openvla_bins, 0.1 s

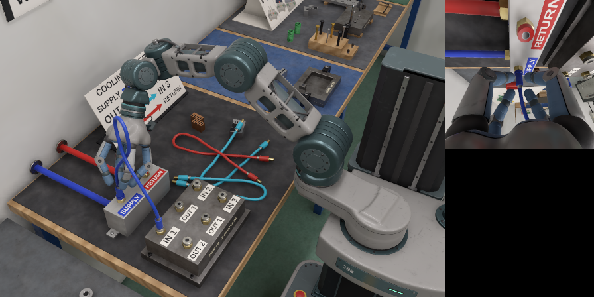R -250 77 1159, -19 97 14, 37 21 -90, 34, tips 0 -27 157, 26 0 157, 0 26 157, -27 0 158. Base. Camera 1833, 0 -73 -69

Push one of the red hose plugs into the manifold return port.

133 118 130 128 128 128 54 128 128 128 128 128 128 128 128 128 128 128 128 128 128 128
